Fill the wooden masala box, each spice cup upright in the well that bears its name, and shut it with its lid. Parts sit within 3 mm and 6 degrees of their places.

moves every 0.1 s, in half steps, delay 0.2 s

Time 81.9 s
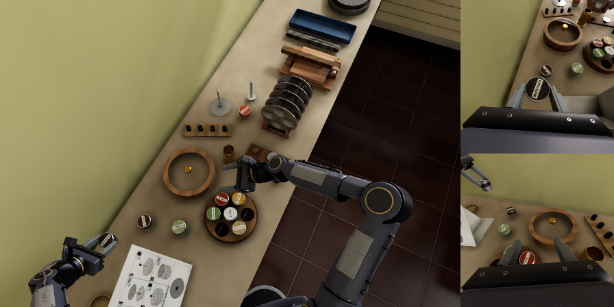C564 R475745343416554508509500600068e578673298 L384740291522576562594500467049e417646220

L565424538500506500500
L584444546500506500500e548484501
L593472550500506500500
L599490549502506499500
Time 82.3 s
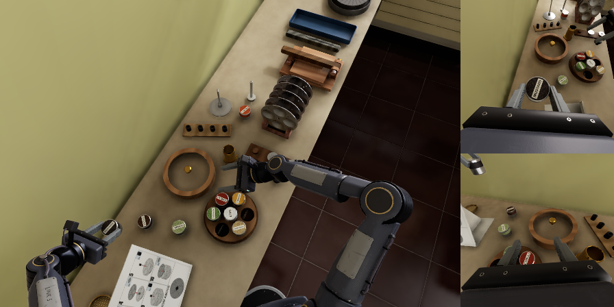C564 R475745343416554508509500600068e578673298 L396722298524576560593500463049e427638214

L604498542502506499500
L608498533500508500500
L612498522500508500500
L610498511500506500500
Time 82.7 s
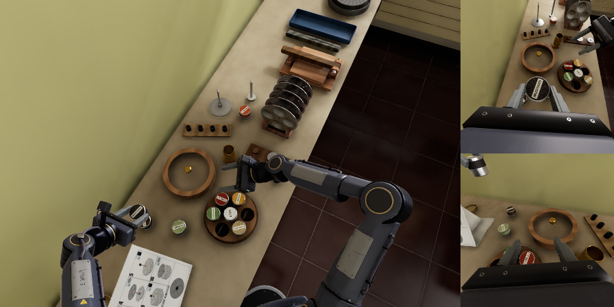C564 R475746343416554508509500600068e578673298 L418720309527576559591500459049e437636216

L611498500502506499500
L612498492502506499500
L607504484500506500500
L604516478499506498500
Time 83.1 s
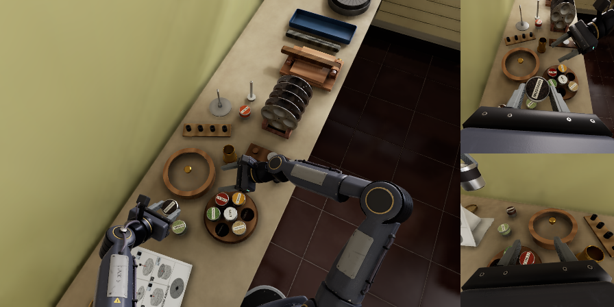C564 R476745343416554508509500600068e578673298 L446720311530576558589500454049e447633213

L592534478499506498500
L574552481500506500500
L558568485500506500500
L542574489500504500500e486520546
